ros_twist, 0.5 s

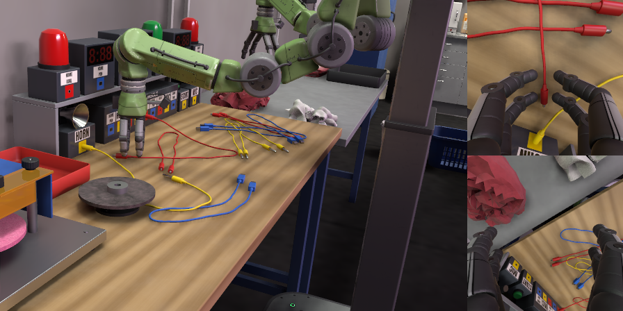R 442 -399 189, 0 0 -100, -87 50 0, 126, tips 18 -74 147, 18 74 147, -18 74 147, -18 -74 147. L 517 330 28, -2 -1 -100, -45 90 0, 21, tips 18 19 146, 18 -18 147, -18 -18 147, -18 18 147. Base. Camera -148 1423 461, 32 -89 -32, -93 -37 9

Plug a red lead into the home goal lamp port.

right_twist: {linear: {x: -0.001, y: -0.001, z: 0.000}, angular: {x: 0.00, y: 0.00, z: 0.00}}
right_gripper: {position: 0.126}
right_thumb: {thumb_x: 0.000, thumb_y: 0.000, thumb_z: 0.000}
right_index: {index_x: 0.000, index_y: 0.000, index_z: 0.000}
right_middle: {middle_x: 0.000, middle_y: 0.000, middle_z: 0.000}
right_ring: {ring_x: 0.000, ring_y: 0.000, ring_z: 0.000}
left_twist: {linear: {x: -0.002, y: -0.002, z: -0.033}, angular: {x: 0.00, y: 0.00, z: 0.00}}
left_gripper: {position: 0.009}
left_thumb: {thumb_x: 0.000, thumb_y: -0.008, thumb_z: -0.001}
left_index: {index_x: 0.000, index_y: 0.011, index_z: -0.003}
left_middle: {middle_x: 0.000, middle_y: 0.012, middle_z: -0.002}
left_ring: {ring_x: 0.000, ring_y: -0.011, ring_z: -0.002}
cmd_vel: {linear: {x: 0.000, y: 0.000}, angular: {z: 0.000}}
